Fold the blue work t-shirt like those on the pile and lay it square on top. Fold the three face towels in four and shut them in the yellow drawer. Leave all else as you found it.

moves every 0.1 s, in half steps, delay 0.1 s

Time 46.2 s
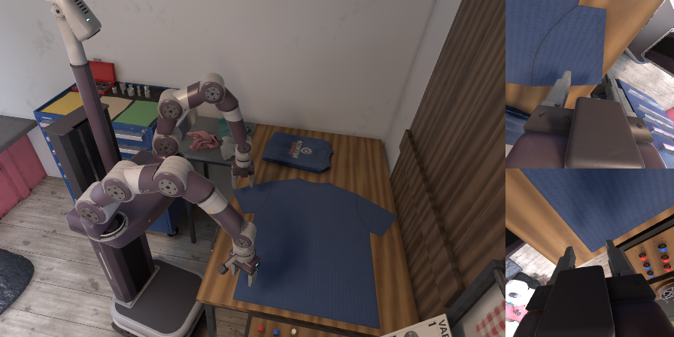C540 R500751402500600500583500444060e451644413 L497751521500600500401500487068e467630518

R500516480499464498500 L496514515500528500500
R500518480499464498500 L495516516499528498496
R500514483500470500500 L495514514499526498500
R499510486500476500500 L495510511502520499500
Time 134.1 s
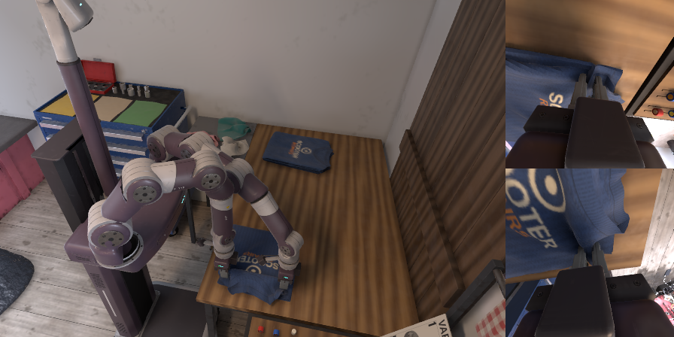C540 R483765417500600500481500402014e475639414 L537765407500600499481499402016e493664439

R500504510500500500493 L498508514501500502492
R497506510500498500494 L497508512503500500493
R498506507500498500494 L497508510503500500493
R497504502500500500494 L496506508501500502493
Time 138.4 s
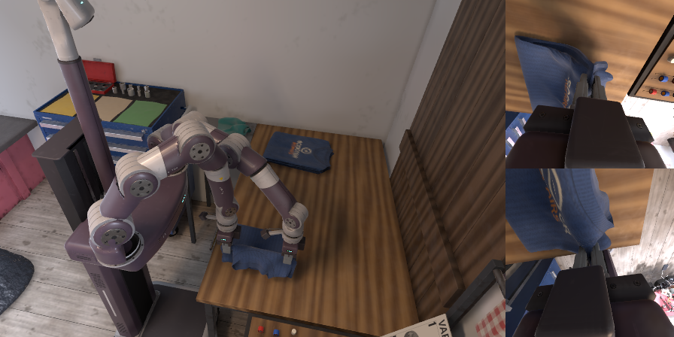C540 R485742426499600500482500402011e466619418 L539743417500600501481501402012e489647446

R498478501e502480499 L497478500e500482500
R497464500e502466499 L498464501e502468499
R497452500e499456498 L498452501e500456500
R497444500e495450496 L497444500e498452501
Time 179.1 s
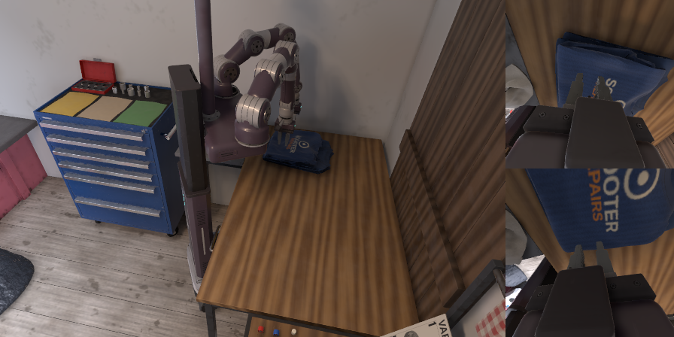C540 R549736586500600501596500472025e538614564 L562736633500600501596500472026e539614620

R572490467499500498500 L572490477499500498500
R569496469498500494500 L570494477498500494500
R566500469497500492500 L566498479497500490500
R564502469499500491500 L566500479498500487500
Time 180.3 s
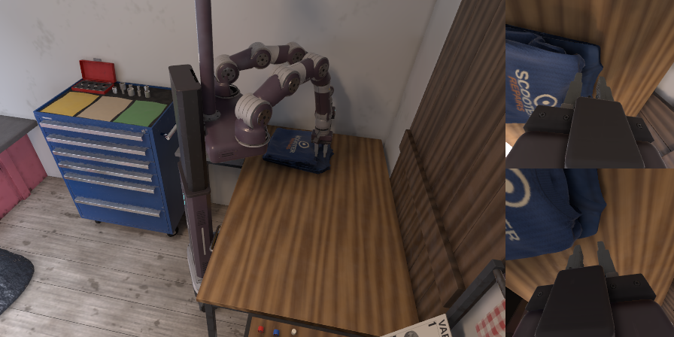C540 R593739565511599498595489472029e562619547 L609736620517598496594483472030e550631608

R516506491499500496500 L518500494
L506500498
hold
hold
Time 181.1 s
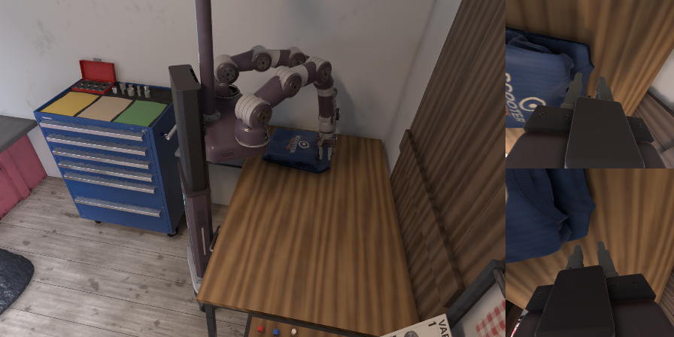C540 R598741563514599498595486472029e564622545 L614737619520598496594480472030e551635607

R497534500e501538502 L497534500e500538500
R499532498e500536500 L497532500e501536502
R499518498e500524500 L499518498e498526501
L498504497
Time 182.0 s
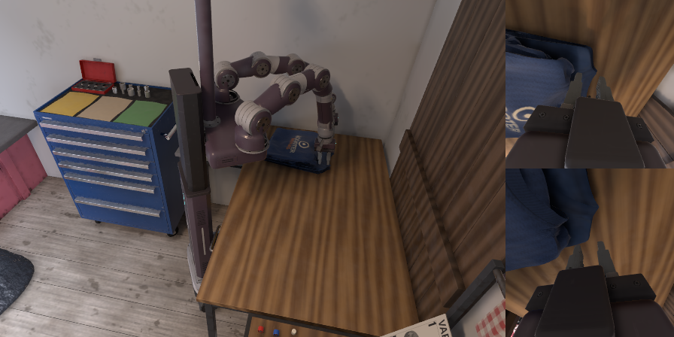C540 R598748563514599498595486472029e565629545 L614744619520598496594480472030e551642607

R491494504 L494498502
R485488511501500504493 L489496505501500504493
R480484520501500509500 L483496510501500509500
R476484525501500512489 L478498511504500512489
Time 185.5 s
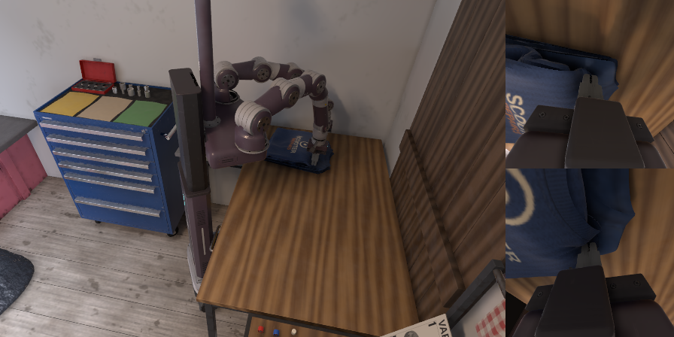C540 R588756571500600500596500472002e563637550 L605756623505600499596494471003e551653609

hold
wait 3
R499502498 L499502498
hold
R497502500
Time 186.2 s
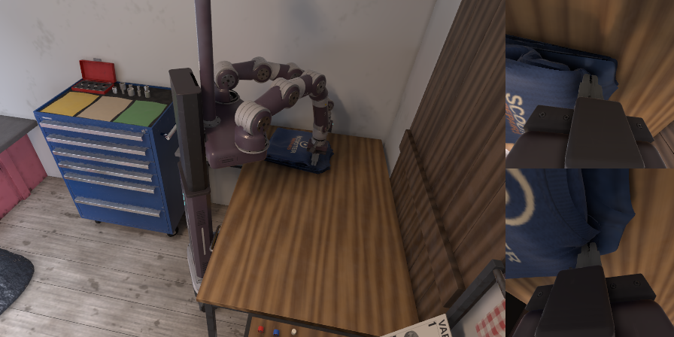C540 R588756571500600501596500472002e563637550 L605756623505600499596494471003e551654609

L499504498
R499502498
R499504498
hold
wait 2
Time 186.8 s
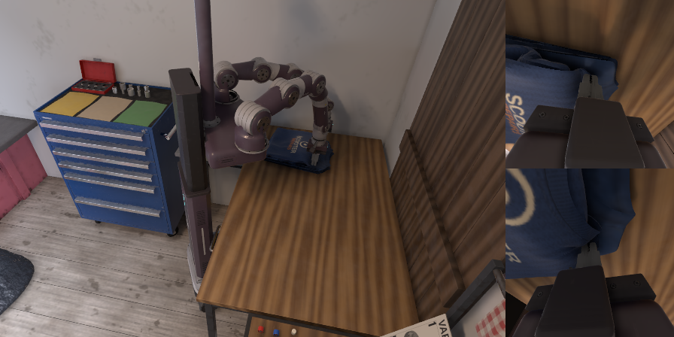C540 R588756571500600501596500472002e563637550 L605756623505600499596494471003e551654609

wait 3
R499502498
L499504498
R502504499 L500504497
R503504498 L502504496
R505502496 L505504496
R509502496 L506504495
R511504495 L509504496500498497500
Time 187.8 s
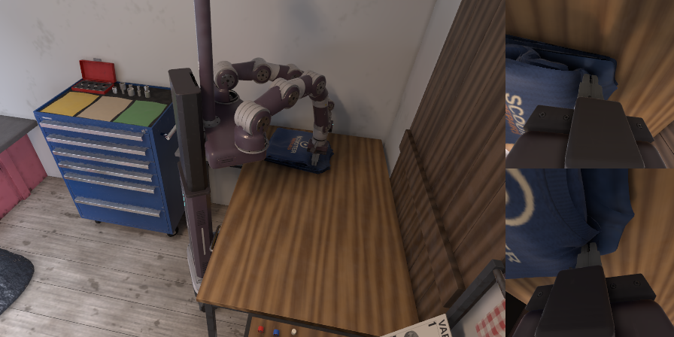C540 R588756571500600501596501472003e564638550 L606756622505600499596495471003e551655608

R511502495 L511502495
R511502495 L511502495499500496500
R511502495 L511504495
R511502495 L509502496
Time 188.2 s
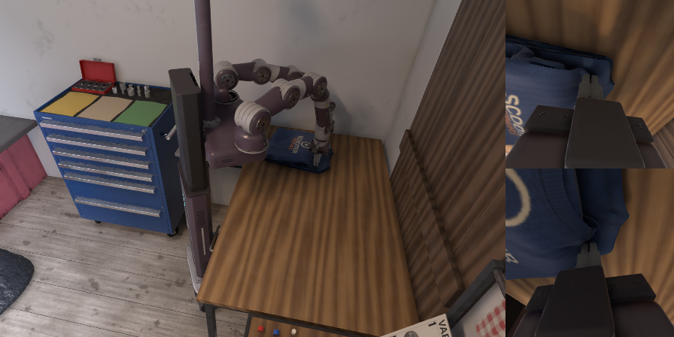C540 R590757571500600501596501472003e565639549 L608756622507600499596493472003e551656608

R511504495 L511502495500500497500
R511504495499500498500 L511504495499500496500
R511502495 L511502495
R511504495 L509502496
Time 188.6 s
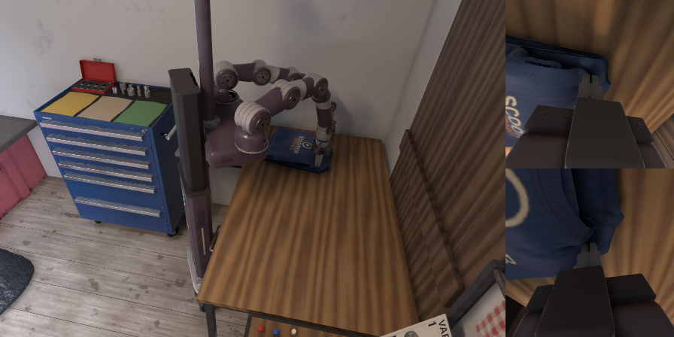C540 R592757570500600500596500472003e565639548 L610756621508600499595492471003e551658607

R509504496 L509504496500498497500
R506502495 L506504495
R506502495 L505502496
L503502498499500498500
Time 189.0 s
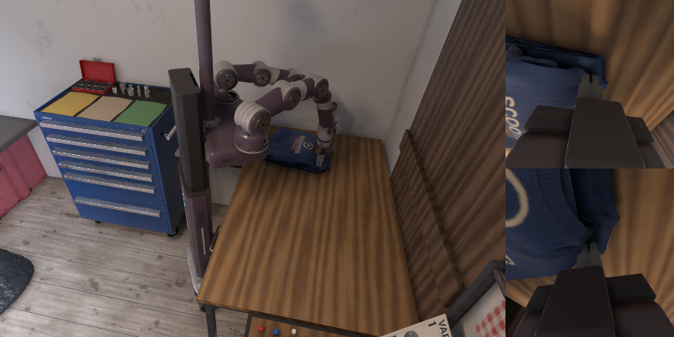C540 R594757570500600500596500472003e566640548 L611756621509600499596491472003e551660607

hold
hold
R503496498 L503496498
R505488496 L503488498500500497500
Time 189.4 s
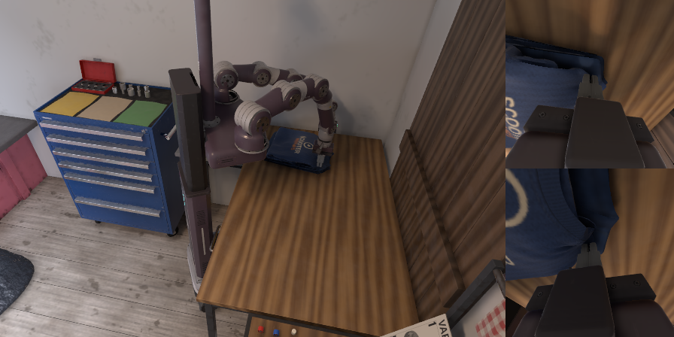C540 R594757569500600500596500472003e566640547 L612756621509600498596491472003e551660607

R505472496499502498500 L505474496
R500454497 L500458497
R490434503 L489436498501502502500
R478424506 L477422502501502504500
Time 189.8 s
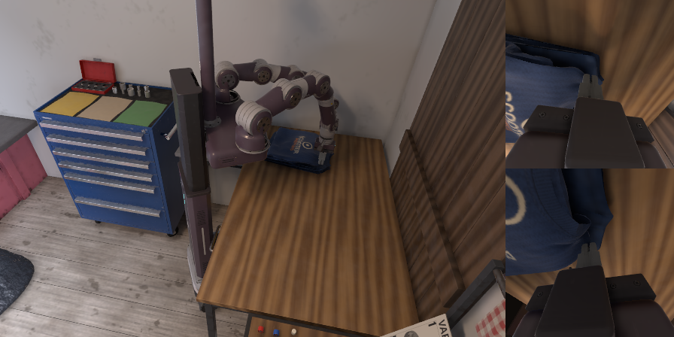C540 R596751569500600500596500471002e566634547 L613751620510599498595490472003e552654607

R467436509 L465434506500500507500
R458458513 L454456509501500509500
R447482519 L445480510
R441496521 L438494513501500504500
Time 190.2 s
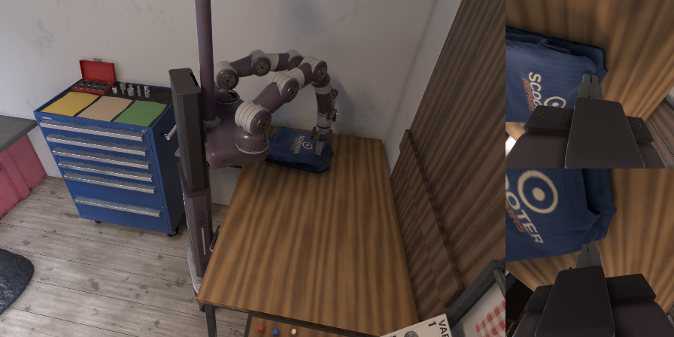C540 R589738571501600500596499471002e560621548 L606738621507600499596494471003e550637608

R433500524 L425500515501500504500
R427500526 L417500516501500504500
R424500528 L413500516501500504500
R422502529 L411502518501500504500
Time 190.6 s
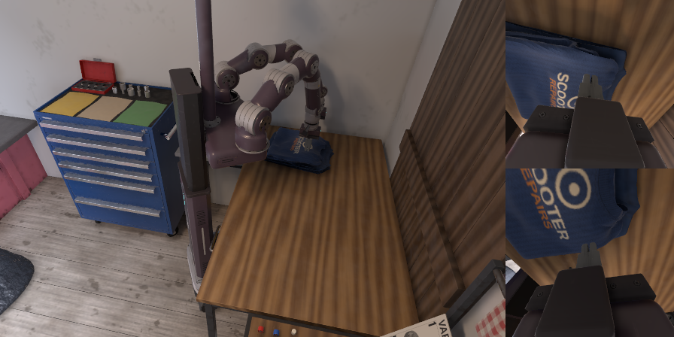C540 R575738577501600499596499471002e552619553 L591738625504600500596496471003e546627611

R423504527 L414502518501500504500
R427506529 L417504518501500504500
R430514529 L421514518501500504500
R430524529 L424524518
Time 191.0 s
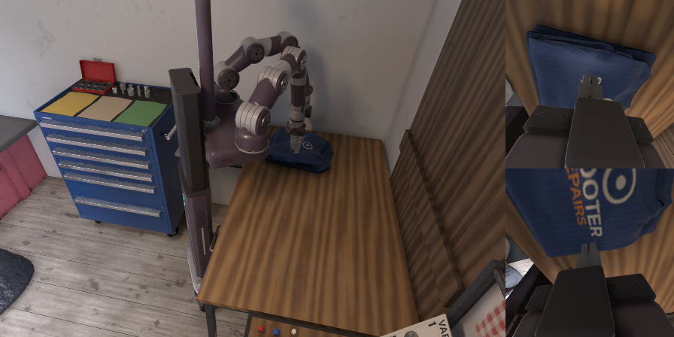C540 R558739584501600499596499471002e542618560 L572739629502600500596498471003e540620615

R438536528 L433536517
R452546523 L448544513
R474548512 L469546505
R490544503 L488542501
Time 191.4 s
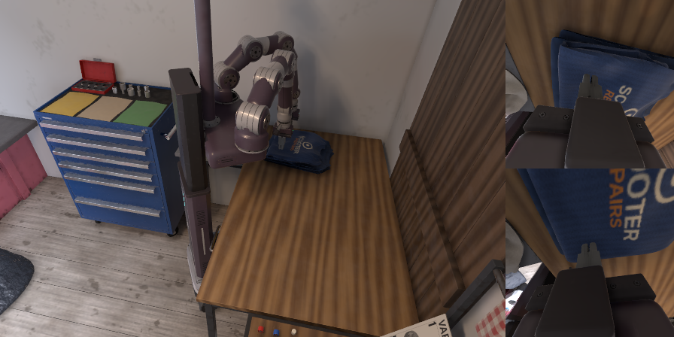C540 R545747590501600499596499471002e534625567 L557747633501600500596499471003e537623621

R496532498 L496530498
R498518497 L498518497
R499508498
L499500498
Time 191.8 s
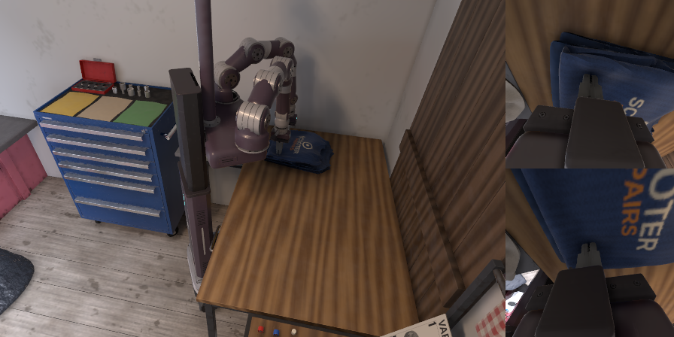C540 R544754591500600499596499471002e533631569 L556754633500600500596500471003e538630623

hold
hold
hold
hold
hold
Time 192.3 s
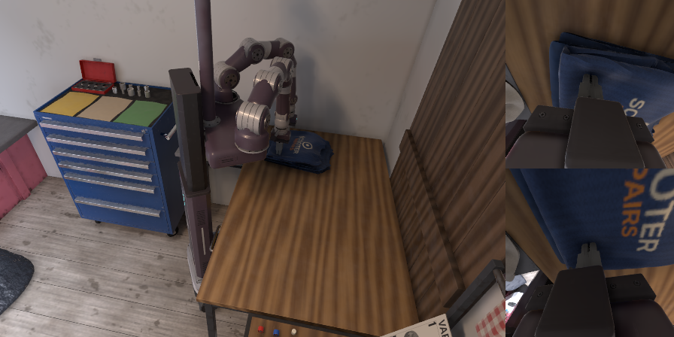C540 R544754591500600500596499471002e534632569 L556754633501600500596499471003e538630623

R499500498 L498500497
R499504498 L498504497
R498506497 L500506497
R498508497 L500508497
R498510497 L498510497
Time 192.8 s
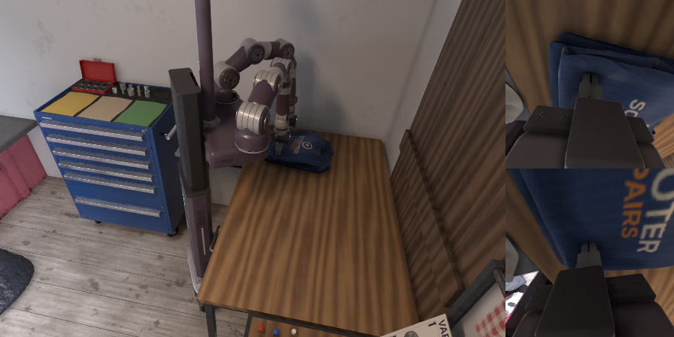C540 R543755591500600500596499471002e534632569 L556756633501600500596499471003e539631623

R499498498 L499498498
hold
hold
hold
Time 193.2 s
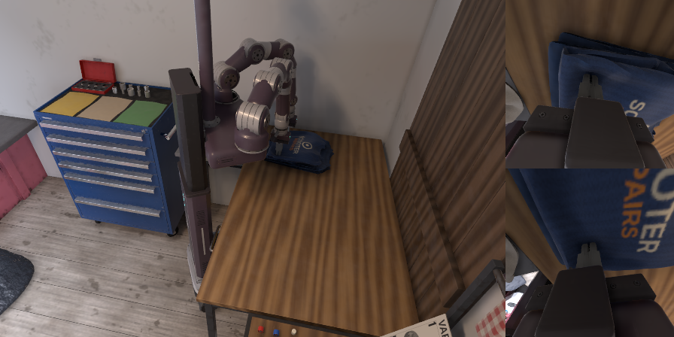C540 R543755591500600500596499471002e534633569 L556756633501600500596500471003e539631623

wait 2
L498500497
R500502497
L498502497
hold
R499502498
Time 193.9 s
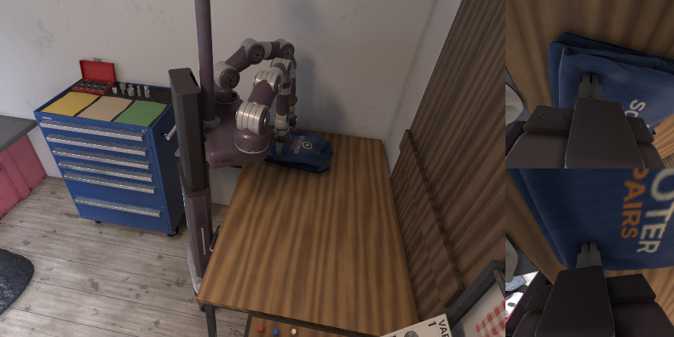C540 R544756591500600500596499471002e534633569 L556756633501600500596499471003e539631623

hold
L498502497
R496504498 L496504498
R492504499 L492502499
R490502500 L487502499
R488502501 L486504501
R486502501 L484502502
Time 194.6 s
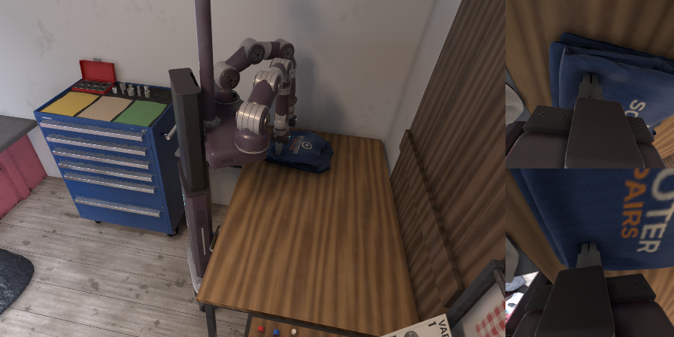C540 R543756591501600500596499471002e533633569 L555756633501600501596499471003e538631623

R484504502 L483502500
R486504501 L483504500
R487502499 L484504502
R486502501 L484502502
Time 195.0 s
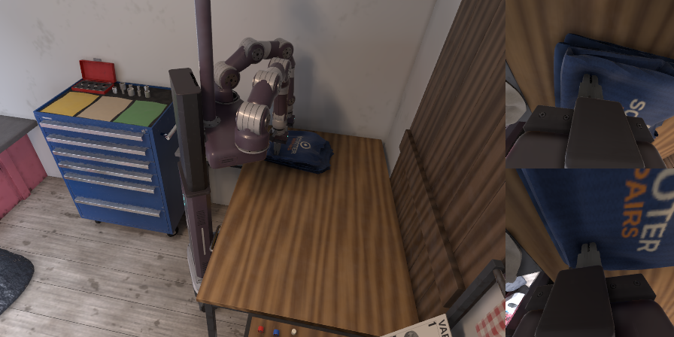C540 R541756591501600500596499471002e531633570 L553756634501600500596499471003e537631625

R487504502 L483504500
R487504502 L483504500
R486502501 L483504500
R486502501 L484504502
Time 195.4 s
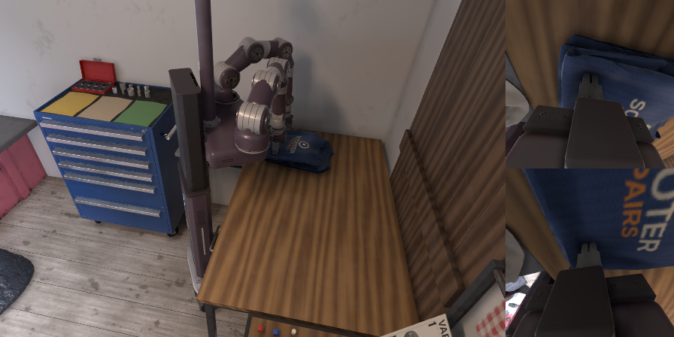C540 R539756592501600500596499471002e530633571 L551756634501600500596499471003e537631626

R486504501 L484502502
R486504501 L483504500
R486502501 L483504500
R486504501 L481502501
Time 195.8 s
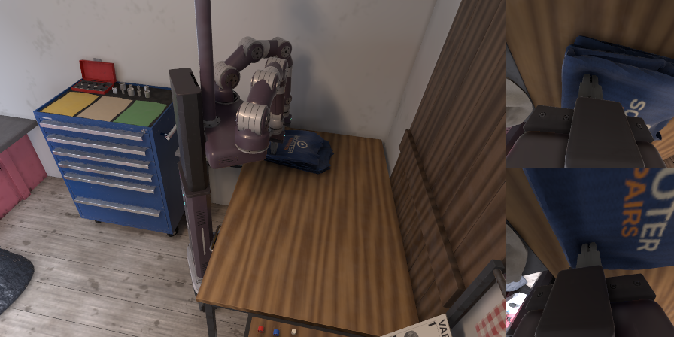C540 R536756593501600500596499471002e528633571 L549756635501600501596499471003e536630627

R487504502 L481504501
R487502502 L484504502
R486504501 L484504502
R487504499 L483504500
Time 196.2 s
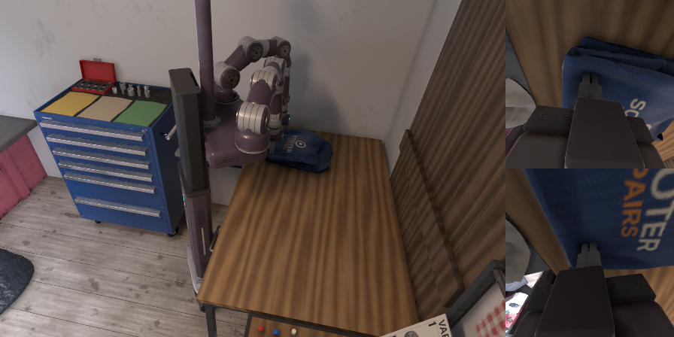C540 R534756593501600500596499471002e526633572 L546756636501600501596499471003e535630628

R487502499 L483504500
R486504501 L484504502
R487504502 L483502500
R487502502 L483504500
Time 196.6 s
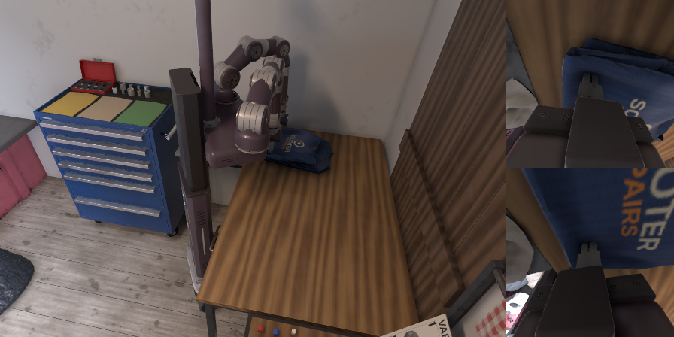C540 R532756594501600500596499471002e525633572 L544756637501600501596499471003e533630629

R486504501 L483504500
R486504501 L483504500
R486502501 L484504502
L487502499
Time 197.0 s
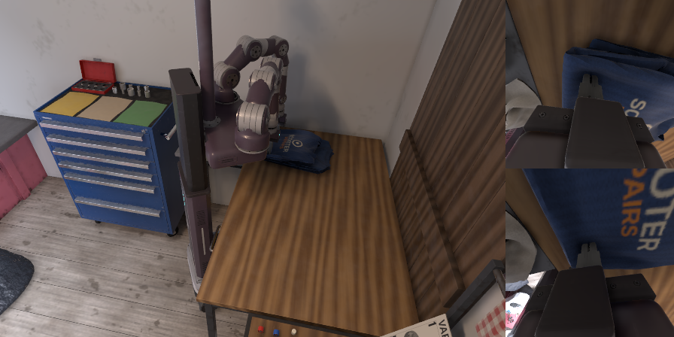C540 R530756594501600500596499471002e523633572 L542756637501600501596499471003e532630630

R493504500
L493504498
hold
hold
R496498498 L493498498
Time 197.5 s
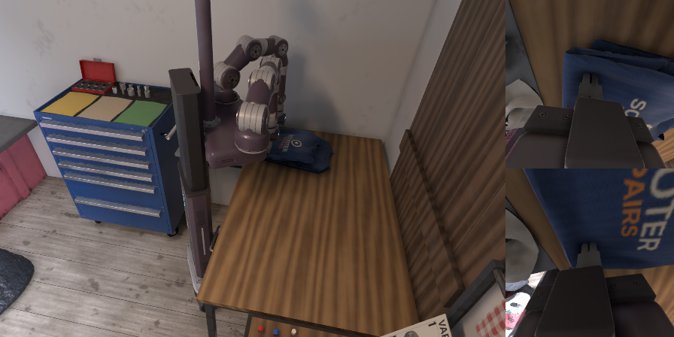C540 R529756595501600500596499471002e523633573 L541756637501600501596499471003e532630630

R496488498501498502500 L495490496498500501500
R498476497 L498476497
R502462496501498502506 L499462496498498501506
R505456494 L501454494
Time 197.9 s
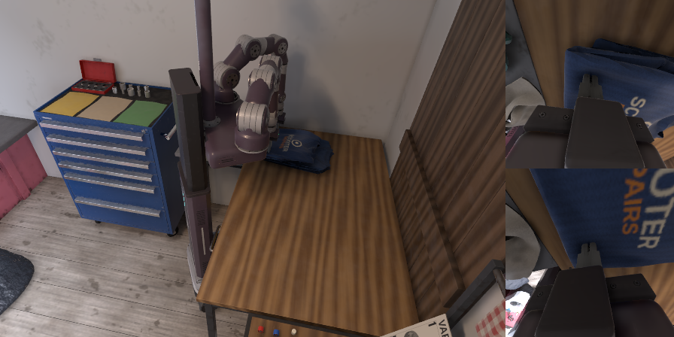C540 R529753595500600500596500472002e523630572 L541753637501600500596499471003e531627630

R507458490500500500505 L505452496498500501506
R511462485 L505454496
R515466479500500500507 L505458496501500502506
R518470474 L505462496
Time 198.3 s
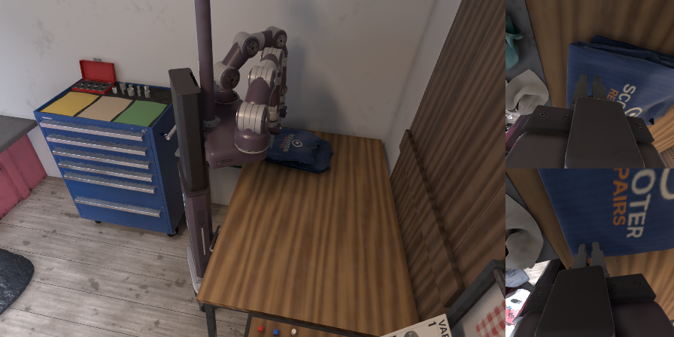C540 R531744593500600500596500472012e524622569 L541743637500600499596500472013e529618628

R521472467500500500506 L505464496500500500507
R524472458 L504464495
R527474453498500501507 L505466496500500500506
R531478448 L505470496
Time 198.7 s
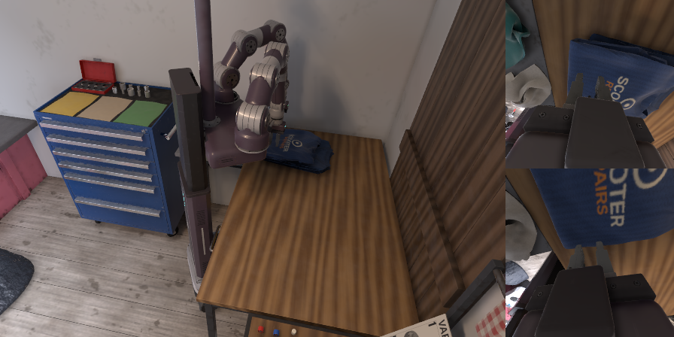C540 R536738586500600501596501472025e528614564 L543735636500600500596500472026e527611625

R535480442499500498506 L505472496500500500506
R537482436 L502476496
R541484431499500498506 L502478496500500500507
R546488424 L505482496
